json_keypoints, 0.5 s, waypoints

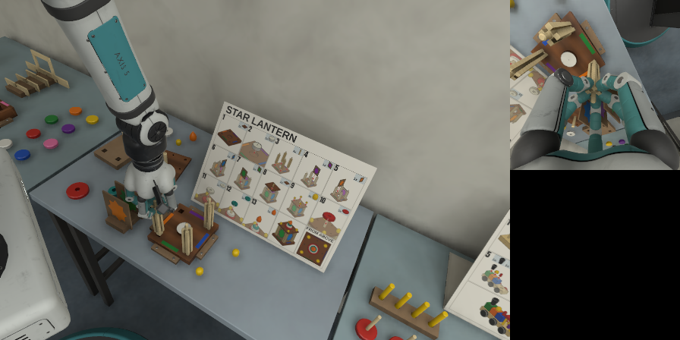R 374 127 131, 1 3 -100, -43 90 2, 11, tips 0 -16 142, 13 -3 141, 5 11 141, -6 11 141, -13 -3 142. Base. Camera 214 -346 755, 50 51 -70, 80 -59 13
{"arm": {"points": [373.6, 124.2, 251.3, 381.0, 113.5, 131.0, 367.9, 141.3, 131.6], "thumb": [0.0, -16.1, 142.3], "index": [12.6, -2.6, 141.5], "middle": [5.2, 10.7, 141.1], "ring": [-5.9, 10.5, 141.4], "little": [-13.3, -3.0, 141.8]}, "base": [0.0, 0.0, 0.000]}

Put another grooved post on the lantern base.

{"arm": {"points": [372.7, 121.8, 242.2, 383.9, 107.8, 121.5, 364.7, 147.7, 123.2], "thumb": [0.0, 13.2, 119.4], "index": [-25.4, 4.4, 104.5], "middle": [-4.8, -22.3, 112.1], "ring": [10.0, -21.4, 108.4], "little": [24.5, 7.8, 102.9]}}
